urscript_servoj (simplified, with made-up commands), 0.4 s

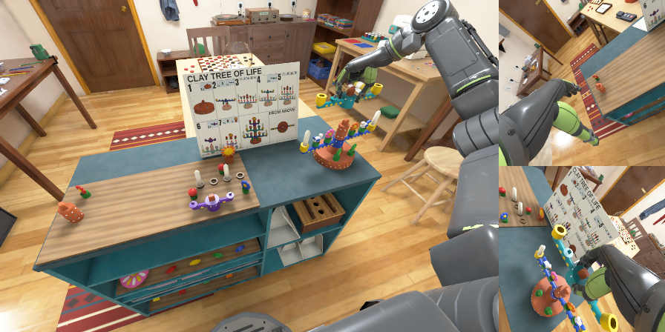R joints 96 59 -67 48 101 -87 -45, 556 -489 258, 1 1 -100, 80 60 1, 34, tips 15 22 124, 24 71 125, 7 71 125, -10 43 56, -22 42 51. L joints 114 93 -83 122 87 -84 29, 377 397 265, 1 0 -100, -100 0 -1, 96, tips 15 12 123, 21 -106 124, 4 -106 125, -13 -107 122, -28 -104 102. Torso joints 343. Base. Camera 99 -25 534, 67 -21 -71, -30 -95 0
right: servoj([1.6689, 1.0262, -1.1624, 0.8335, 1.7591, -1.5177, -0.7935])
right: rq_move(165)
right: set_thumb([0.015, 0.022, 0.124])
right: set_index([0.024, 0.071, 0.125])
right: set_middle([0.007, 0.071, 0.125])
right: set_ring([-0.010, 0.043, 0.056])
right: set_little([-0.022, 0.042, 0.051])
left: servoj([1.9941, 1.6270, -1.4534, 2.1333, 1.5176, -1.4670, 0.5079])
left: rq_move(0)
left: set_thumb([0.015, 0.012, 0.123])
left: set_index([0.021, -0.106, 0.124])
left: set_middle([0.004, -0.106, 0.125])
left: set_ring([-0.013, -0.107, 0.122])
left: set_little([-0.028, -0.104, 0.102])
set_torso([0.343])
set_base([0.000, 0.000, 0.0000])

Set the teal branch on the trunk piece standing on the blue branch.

right: servoj([1.6187, 1.0250, -1.1896, 0.7306, 1.7924, -1.4706, -0.9247])
right: rq_move(205)
right: set_thumb([0.017, 0.048, 0.117])
right: set_index([0.022, 0.057, 0.122])
right: set_middle([0.006, 0.059, 0.121])
right: set_little([-0.021, 0.042, 0.051])
left: servoj([1.9908, 1.6313, -1.4573, 2.1367, 1.5147, -1.4606, 0.5076])
set_torso([0.345])
set_base([0.000, 0.000, 0.0001])
